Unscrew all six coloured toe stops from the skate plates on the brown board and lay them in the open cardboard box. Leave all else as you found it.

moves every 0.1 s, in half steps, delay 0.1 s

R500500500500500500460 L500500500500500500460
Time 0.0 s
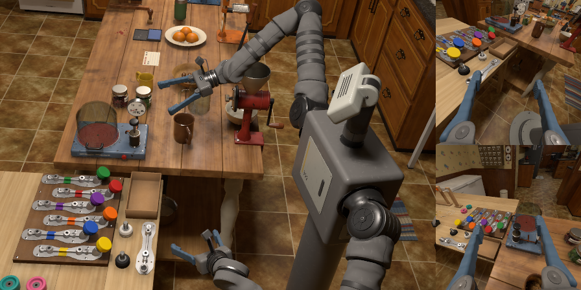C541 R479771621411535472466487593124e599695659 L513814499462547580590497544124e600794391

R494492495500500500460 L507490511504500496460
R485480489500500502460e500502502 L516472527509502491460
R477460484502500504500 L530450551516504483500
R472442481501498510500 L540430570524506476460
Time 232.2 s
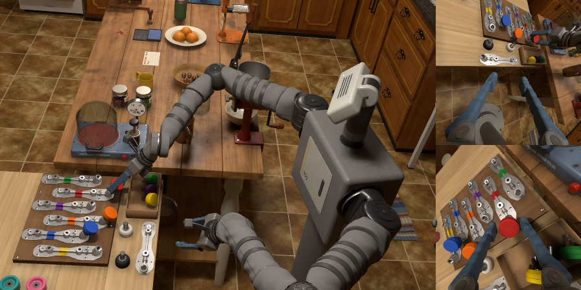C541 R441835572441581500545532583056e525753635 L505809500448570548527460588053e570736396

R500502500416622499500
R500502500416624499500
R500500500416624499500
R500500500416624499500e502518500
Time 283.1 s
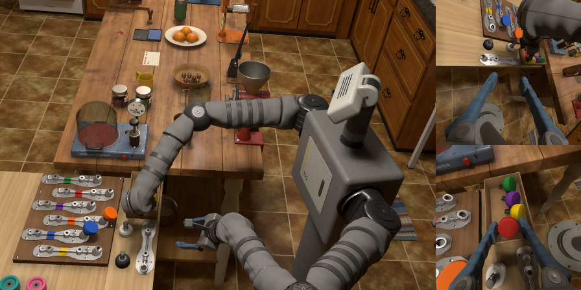C541 R466843560499575566600501500053e510753577 L505809500448570548527460588053e570736396

hold
R500488500
R500466500
R495444493497506508500
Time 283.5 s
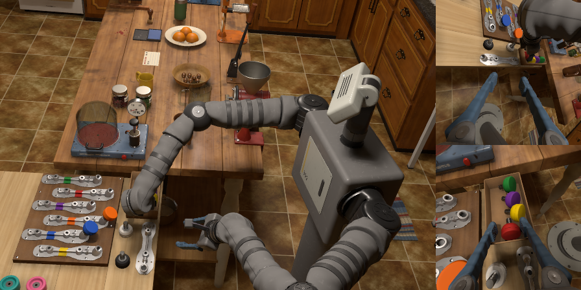C541 R466842560499575566600501500054e510753577 L505809500448570548527460588053e570736396

R485428483492516521500
R478430472484534545500
R473446467472554570500
R471466467458572587500
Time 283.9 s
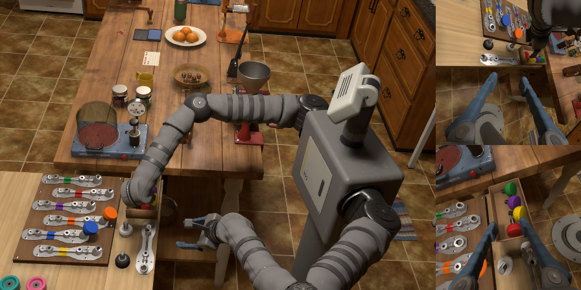C541 R465832558495577563599513492054e510744579 L505809500448570548527460588053e570736396

R471478467448582594500
R473484467440586591500
R473488467432590584500e510470573
R473492467425590576500e509490581
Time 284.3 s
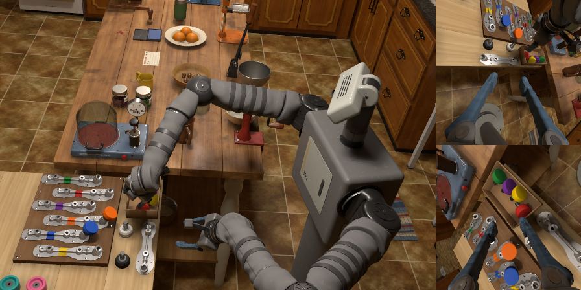C541 R460827552476585547567549445054e511734587 L505809500448570548527460587053e570736396

R473492467418592569500e509500581
R473492463412592563500
R471490463407592556500
R471492461406588546500
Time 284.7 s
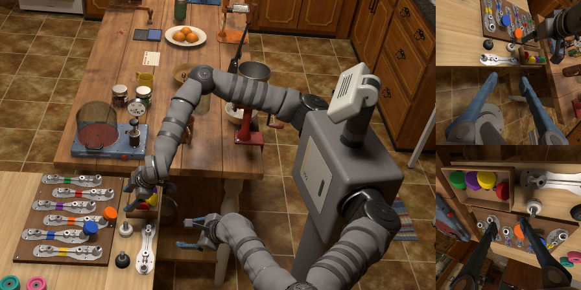C541 R455826547458587525506530405054e512732599 L505809500448570548527460587053e570736396

R469492461406580536500
R475492470425562526500
R484496480453536514500
hold
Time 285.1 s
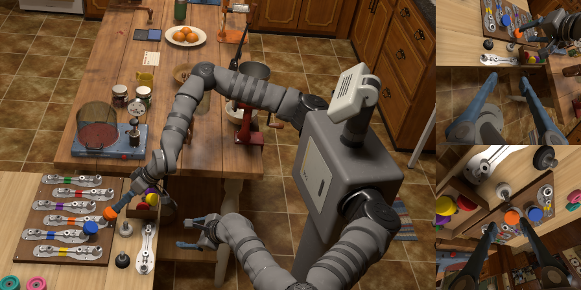C541 R450824541445583503459476412054e514736610 L505809500448570548527460587053e570736396

R498500498
hold
hold
R494508501486520501504
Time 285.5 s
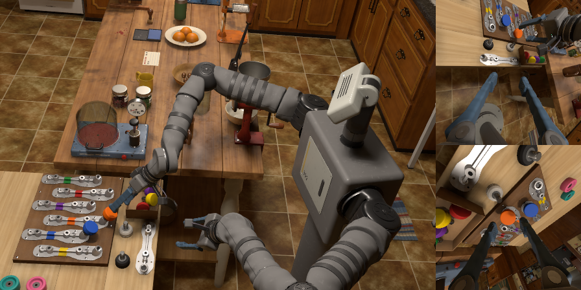C541 R449824540443582499454467418054e514738612 L505809500448570548527460588053e570736396

R488516501472542500500
R480528500462556501500
R474536498460558500500
R472542500470542499500e493532487
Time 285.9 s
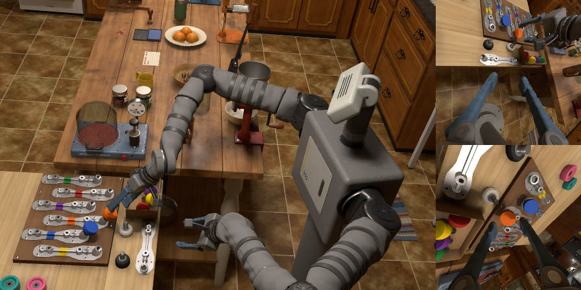C541 R448826540443582500440458432054e514740611 L505809500448570548527460588053e570736396

R472540500
R476532500
R482528500
R486520501
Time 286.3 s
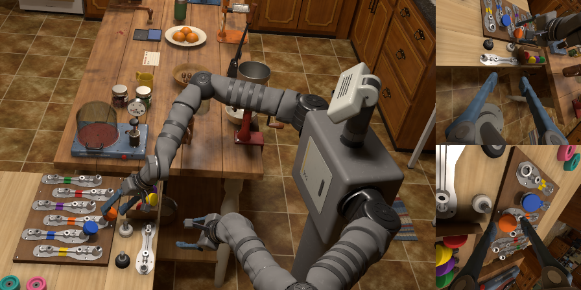C541 R443833539443582500429450450058e513746609 L505809500448570548527460588053e570736396

R492514499
R496508500
R498502500
hold
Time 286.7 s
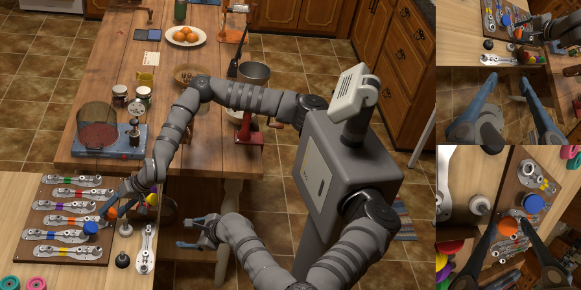C541 R441836539443582500429450450058e513748608 L505809500448570548527460588053e570736396

hold
R500500500502498500479
R500500500504496500500
R500500500510486501500
R500500500520472500500
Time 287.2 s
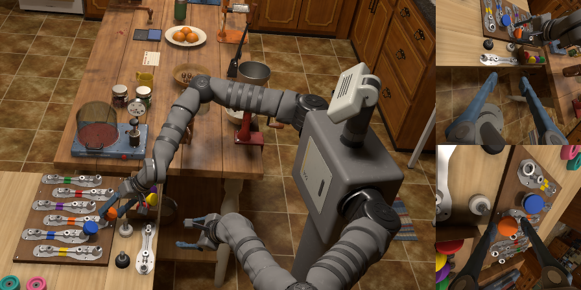C541 R441836539443582500430450449055e513748608 L505809500448570548527460588053e570736396

R498498500542440502500
R498498500562410501500e499476490
R498498500578388501500e497468486
R498498500584380501500e497466484
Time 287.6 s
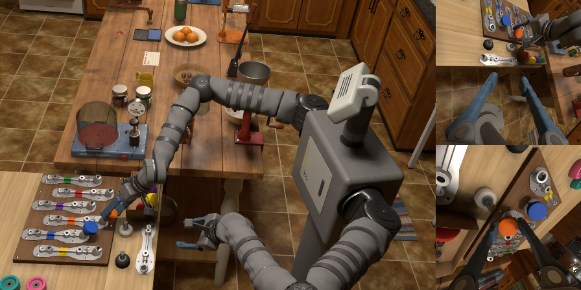C541 R441836540443582500448463423046e512746607 L505809500448570548527460588053e570736396

R498498500586378502500e499478490
R498498500586376502500e500492498
R498498500586376502500e500494500
R498498500584376501500e501504506
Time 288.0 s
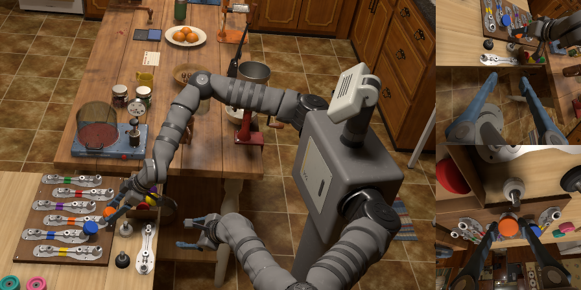C541 R441836540443582500514509401046e512742605 L505809500448570548527460588053e570736396

R498498500584378501500
R500496500584378501500e502502504
R500496500584376501500e502500504
R500496500586376502500e500494500
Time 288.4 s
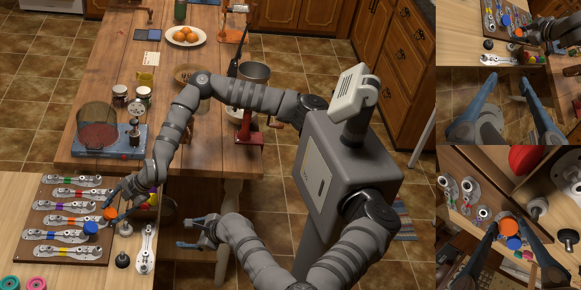C541 R441836540443582499570549449046e512742605 L505809500448570548527460588053e570736396

R500496500584376501500e502500504
R500496500584378501500e500496500
R500494500584378501500e500498502
R500494500586378502500e500500502
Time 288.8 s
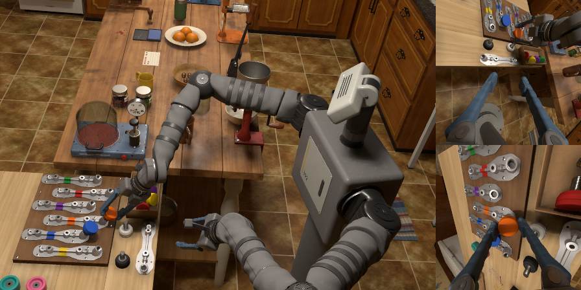C541 R441836540443582499577554533046e512742605 L505809500448570548527460588053e570736396

R502494500586378502500
R502494500586378502500e500500502
R502494500586378502500e500496500
R502492500586376502500
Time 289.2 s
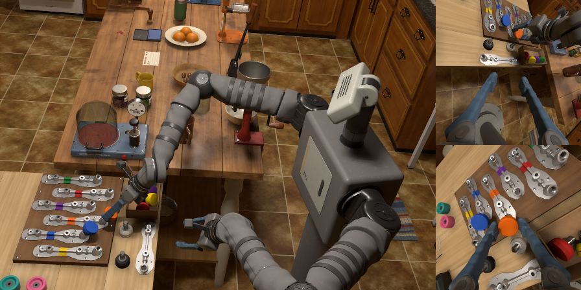C541 R441836540443582499529521593046e512742605 L505809500448570548527460588053e570736396

R502492500586376502500e500496500
R502492500586378502500e500494500
R502492500586378502500e500498502
R502492500586378502500e500500502
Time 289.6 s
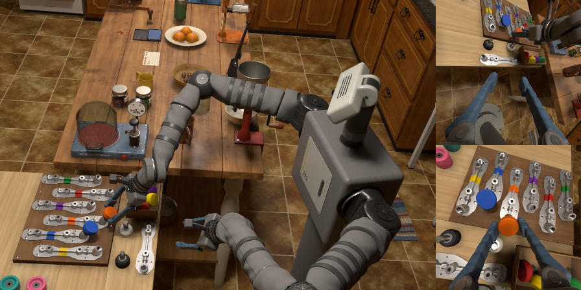C541 R441836540443582499459473587046e512741605 L505809500448570548527460588053e570736396

R502492500586378502500
R502492500580384501500
R502492500558418501500
R502492500530454501500
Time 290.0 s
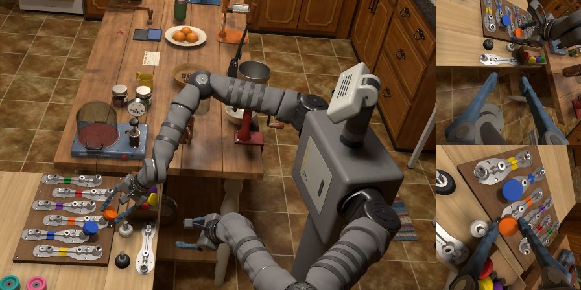C541 R441836540443582500419444519046e512741604 L505809500448570548527460588053e570736396

hold
hold
hold
R502492500500500500500
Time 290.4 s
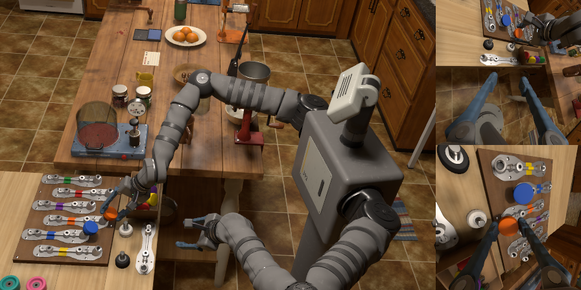C541 R441836540443582500418443496046e512740604 L505809500448570548527460588053e570736396

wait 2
R502492500498502502510
R502492500492512501509
R502492500468546501500
R502494500442584499500
R502494500424610499500
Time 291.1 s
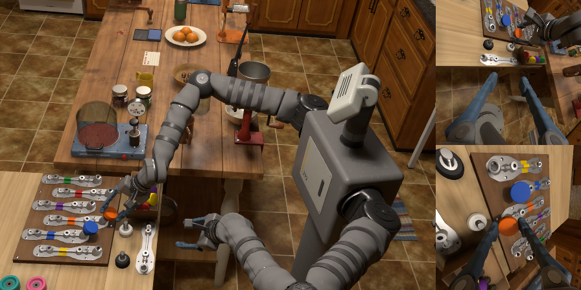C541 R441836540443582500419444513046e512740604 L505809500448570548527460588053e570736396

R502494500416622501500
R502496500412624500500e503522514
R502508500412626498500
R500506500412626498500
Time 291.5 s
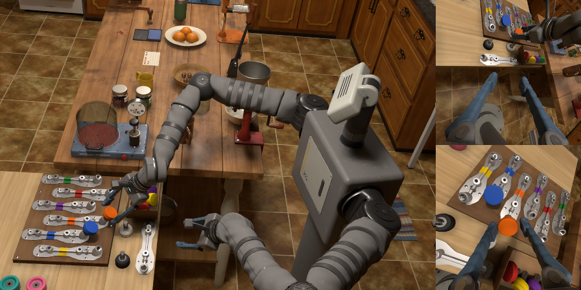C541 R441834539443582499454469583055e512745607 L505809500448570548527460588053e570736396

R500504500412626498500
R500504502412624498500
R500504500412624498500
R500502500412626498500
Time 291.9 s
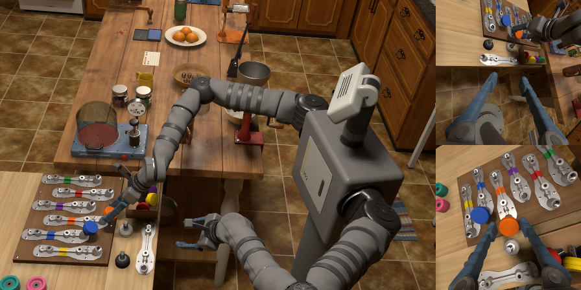C541 R441835539443582499524518595055e513750609 L505809500448570548527460588053e570736396

R500502500412626498500e503528508
R500502500414626498500e503526506
R500502500414626500500e503528506
R498500500414626500500e505530507
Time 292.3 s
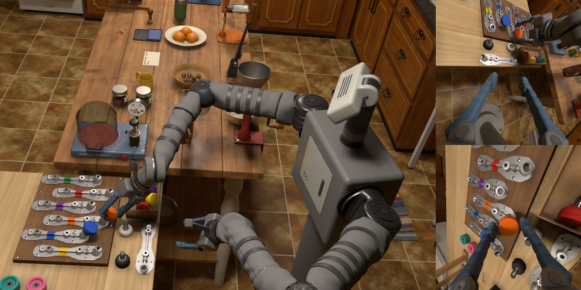C541 R441835539443582499577554536055e514755611 L505809500448570548527460588053e570736396

R500500500412626500500e505532508
R500500500412626498500e507532509
R500500500412626498500e507532507
R500502500412626498500e508534505
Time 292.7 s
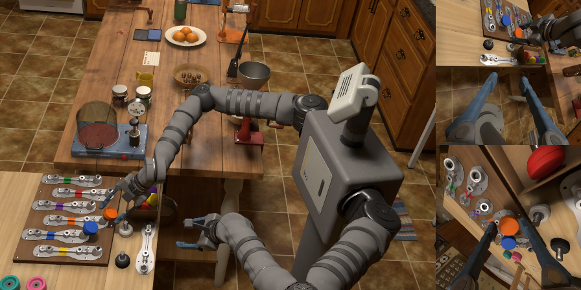C541 R441835539443582499571549449055e515760612 L505809500448570548527460588053e570736396

R500500502412626500500e508532505
R500500502412626500500
R500500500412624500500
R500500500412624500500
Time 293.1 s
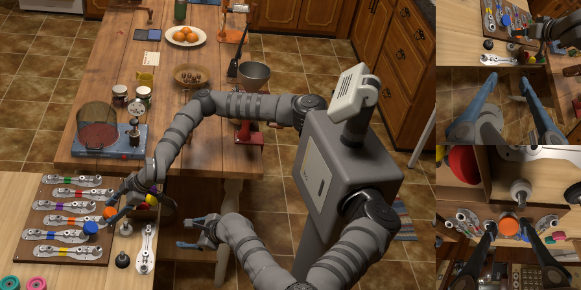C541 R441835540442582499511507401055e516766613 L505809500448570548527460588053e570736396

R500502500412626498500e508534499
R500500500412626498500e508532497
R500500498418618499500e506530497
R500500500442584501500e506522499
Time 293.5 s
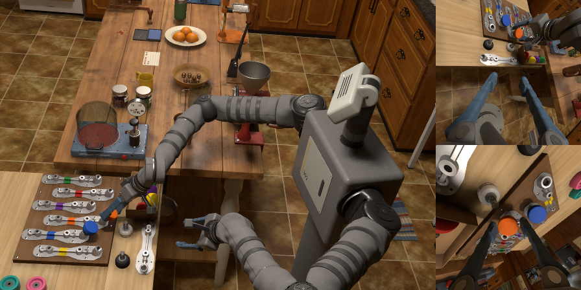C541 R441835539443582499444460427055e517772613 L505809500448570548527460588053e570736396

R500502500468546501500
hold
R500500500
hold
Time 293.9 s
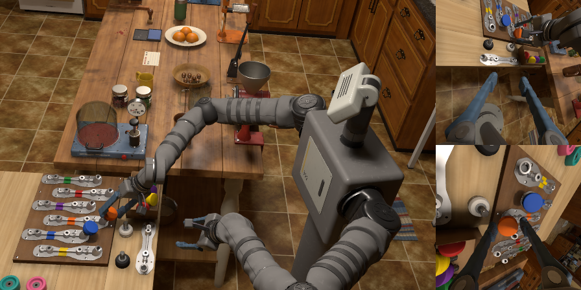C541 R441836539442582500427448455055e518775613 L505809500448570548527460588053e570736396

hold
R500500500502498500482
R500500500504494500500
R500500500510486499500
R500500500520472500500
R500500500542442500500
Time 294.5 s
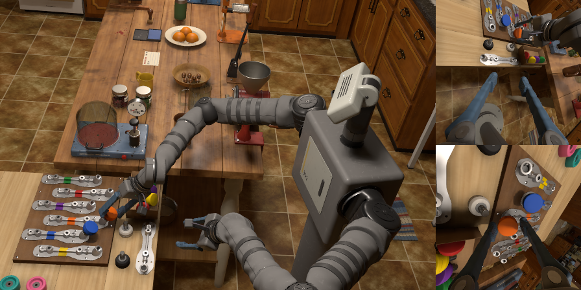C541 R441836539442582500428449452050e518774613 L505809500448570548527460588053e570736396

R498498500562410501500
R498498500578388501500e492466501
R498498500584380501500e490462501
R498498500586376502500e490462499
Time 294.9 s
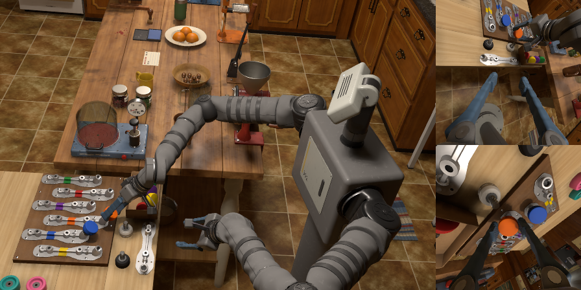C541 R441836539443582500459470414046e517771613 L505809500448570548527460588053e570736396

R498498500586376502500e492464499
R498498500586376502500e492466497
R498498500586376502500e492466497
R498496500586376502500e492466497
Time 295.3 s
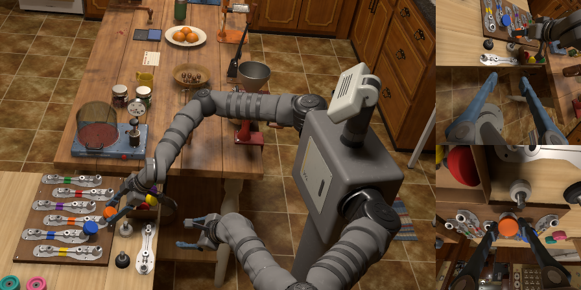C541 R441836540443582499528519406046e516765613 L505809500448570548527460588053e570736396

R498496500586376502500e494466495
R500496500586376502500e494466495
R500496500586376502500e495466493
R500496500586376502500e495466493
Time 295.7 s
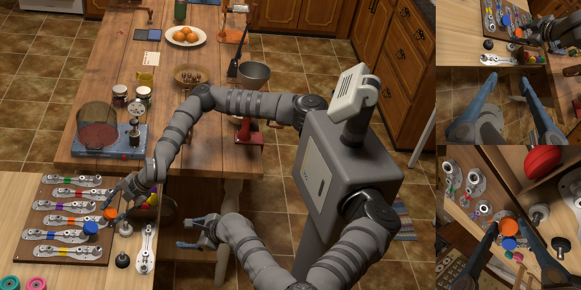C541 R441836540443582499577554466046e515760612 L505809500448570548527460588053e570736396

R500496500586376502500
R500494500586376502500
R500494500586376502500
R502494500586376502500
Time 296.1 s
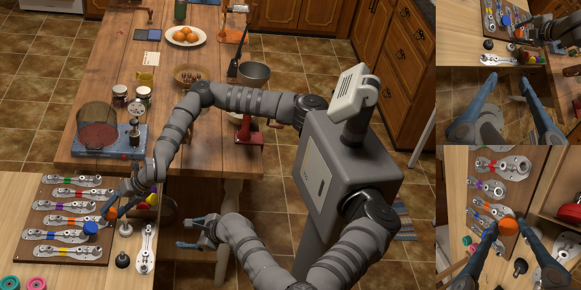C541 R442836540443582499570549551046e514755611 L505809500448570548527460588053e570736396

R502494500586376502500e495464488
R502494500586378502500
R502492500586378502500
R502492500586376502500
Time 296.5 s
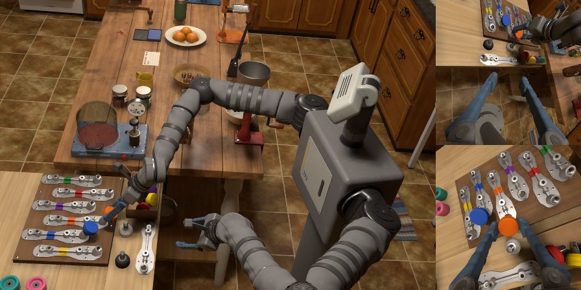C541 R442836540443582499512509599046e513749609 L505809500448570548527460588053e570736396

R502492500586376502500
R502492500586376502500e497466488
R502492500584376501500e499464486
R502492500584376501500
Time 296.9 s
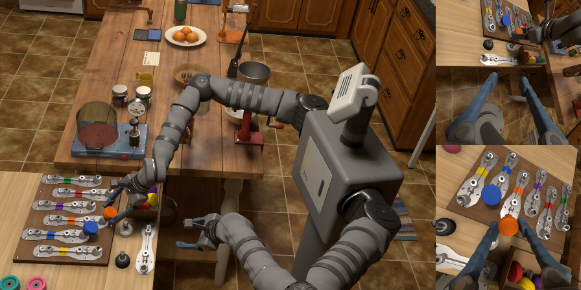C541 R442835540443582500445462575046e512745607 L505809500448570548527460588053e570736396

R502492500580382501500
R502492500558416501500
hold
hold
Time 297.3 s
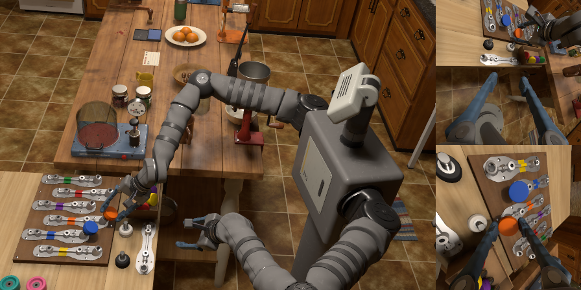C541 R442835540443582500418443504046e512740604 L505809500448570548527460588053e570736396

hold
hold
hold
R502492500498502500510
R502492500492510499509
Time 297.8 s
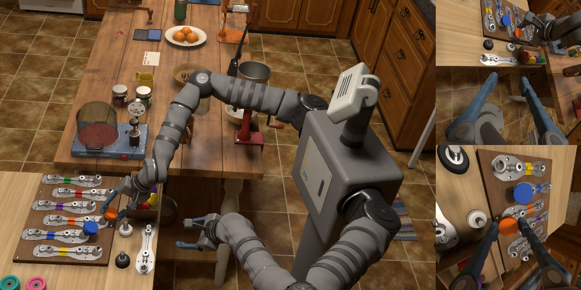C541 R442835540443582500418443496046e512740604 L505809500448570548527460588053e570736396

R502492500468544499500
R502494500442582499500
R504500500424610497500
R502508500416622499500
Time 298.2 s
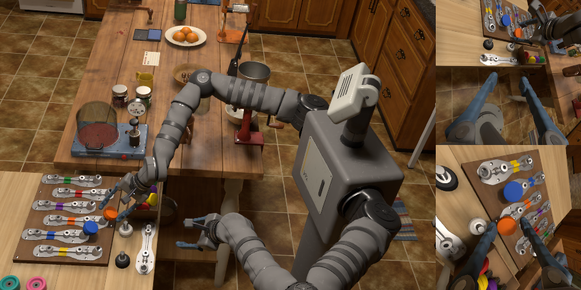C541 R442834539443582499422446532055e512741605 L505809500448570548527460588053e570736396

R500504500414626498500e501528512
R500504500412626498500e503526512
R500504502412626498500
R500504500412626500500
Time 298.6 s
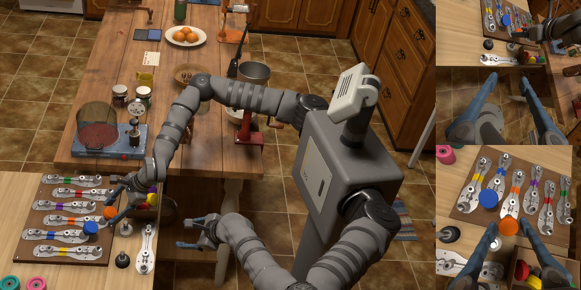C541 R442835539443582499471481594055e513746608 L505809500448570548527460588053e570736396

R500502500412626500500
R500502500412624500500
R500502502412624498500
R500502500412626498500e503528508
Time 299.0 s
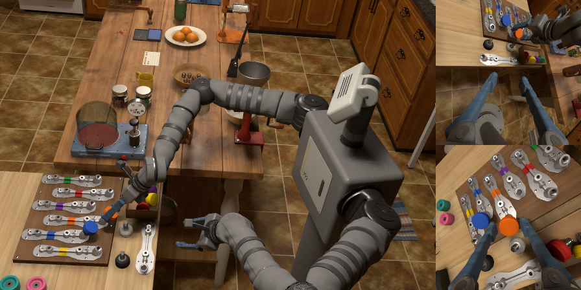C541 R442835539443582499541530586055e513751610 L505809500448570548527460588053e570736396

R498502500414626498500e504526504
R498502500414626498500e504526504
R498500500412626500500
R500500500412626500500
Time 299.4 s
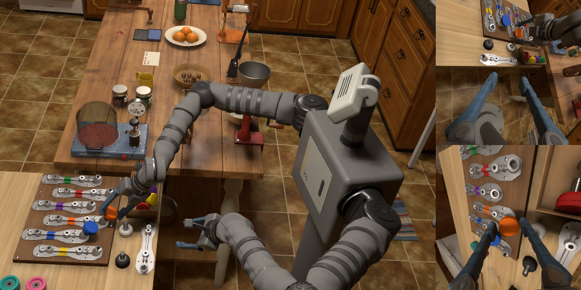C541 R441835539443582499581557514055e514756612 L505809500448570548527460588053e570736396

R500500500412626500500
R500500500412624498500
R500500500412624498500e506530505
R500500500412626498500e506528503
